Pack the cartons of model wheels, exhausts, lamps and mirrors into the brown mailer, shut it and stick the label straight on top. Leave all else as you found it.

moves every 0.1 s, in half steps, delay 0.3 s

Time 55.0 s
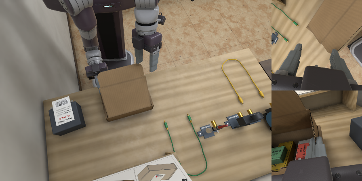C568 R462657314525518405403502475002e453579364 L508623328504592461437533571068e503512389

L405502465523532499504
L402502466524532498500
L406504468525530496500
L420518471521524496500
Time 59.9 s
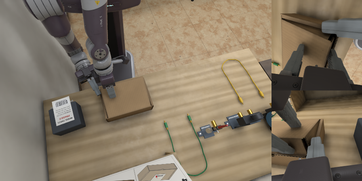C568 R458659313547529417413500450000e435574353 L472657317507596474473527592054e478540363

hold
R487486499504502500500 L496504507500500500515
R473466499506502497510 L494510515500500500522
R465462501509506484507 L495514518504500500500
R464474507510510474508 L496516519510502503500
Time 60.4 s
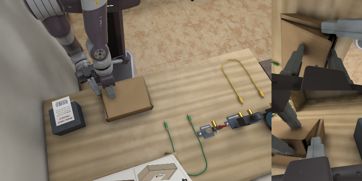C568 R458659313547529417413500450000e435574353 L472657317507596473473528592057e478540363

R466484508513514468500 L497524517511502504500
R466488508514514467503 L500526512512500502500
R466488508514514467500 L500524509511498501500
R467488509511512467503 L501514507508500502500
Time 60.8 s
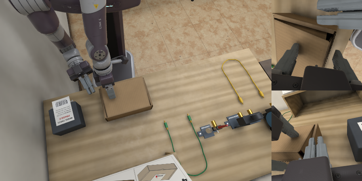C568 R451653313547529417412515456006e428568352 L471661320506597477474524594077e477541362

R467488509511512467500 L504484505505500503500
R466488511514514467503 L511450501503500504500
R465488510514514467500 L528430495503500511500
R467490509513514468503 L550430489505502519503
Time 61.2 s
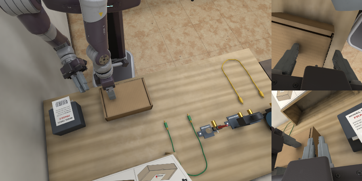C568 R444651315545527415415540467011e422568350 L471664321505598483473518595076e477544359

R468492507513512468500 L569440479506502526500
R467496509513512468503 L580448472505504532500
R467500509513514468500 L581454470506504535500
R467504509514514467500 L577456472505504532500
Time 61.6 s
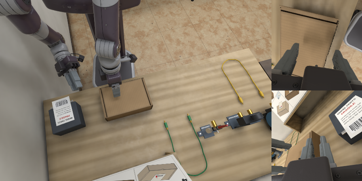C568 R437649316543525413425563481017e415568349 L478651319495599485472513595079e485534362

R467508509512514466500 L564464481505502524500
R466510511511514467505 L544474488503502515500
R466510511513512468500 L521488496502500508500
R465512513514512467503 L507494499
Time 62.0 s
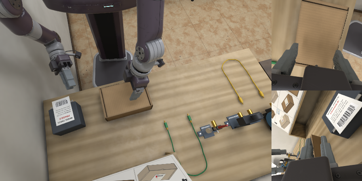C568 R430650318540524412441581495020e408569349 L495641312472595489473503596079e504532362

R466512511514514467500 L501498503500500500500
R466512511513514468503 L499498502
R466512511513512468500
R467510509513512468500
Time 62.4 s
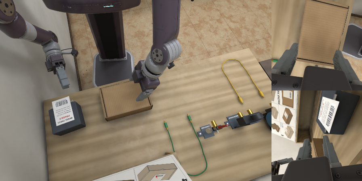C568 R423652320537523410462592508028e400574349 L499639311467594491473499596079e510533362

R475508509511510476500
R483506506507508483500
R491502504503504490500
hold
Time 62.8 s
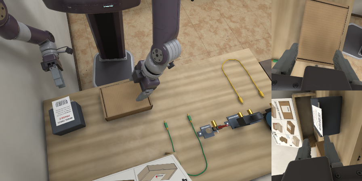C568 R416655322535524409486597520031e391577349 L499639311467594491473500596079e510533362

hold
hold
hold
hold
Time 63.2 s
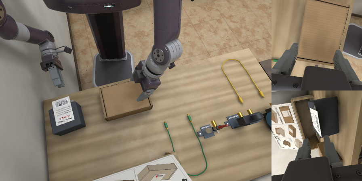C568 R415655322534524409492597523031e389578350 L500639311467594491473500596079e510533362

L492496502
hold
L492498502
L494498503
hold
R495500502
R493508484
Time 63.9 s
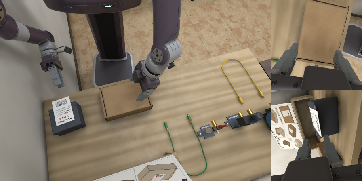C568 R415655322534524409492597523031e388578350 L499639311467594491473500596079e510533362

R493518464
R499520449
R507516442
R513510448
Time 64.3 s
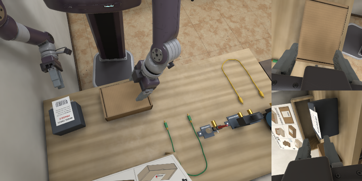C568 R415656320534524409492597522031e388578350 L499639311467594491473500596079e510533362

R514504459
R509498475
hold
hold
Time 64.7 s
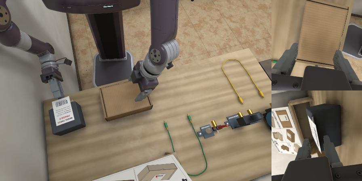C568 R416660309534524409492597522031e393579347 L498639311467594491473500596079e510533362

R500498500502500501469
R502498501
hold
hold
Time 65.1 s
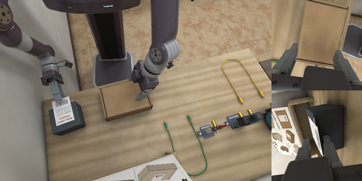C568 R417660306534524409492597523031e395578347 L498639311467594491473500596079e510533362

hold
hold
R501478503
R501456503
R497434514
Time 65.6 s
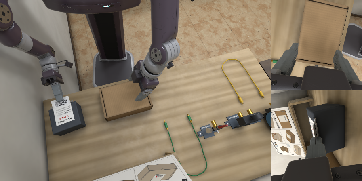C568 R417660306534524409492597523000e395578347 L498639311467594491473500596079e510533362

R494424527
R514426536498502499500e518438508 Le503502499
R543440538
R574466528498502499500
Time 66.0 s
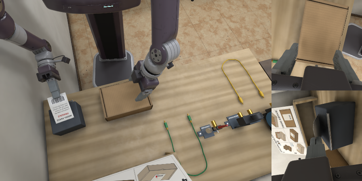C568 R416650308533525409491597524000e395570348 L498639311467594491473500596079e510533362

R597490515498504499500
R605502509
R605504509500504500500
R604504510500504500500
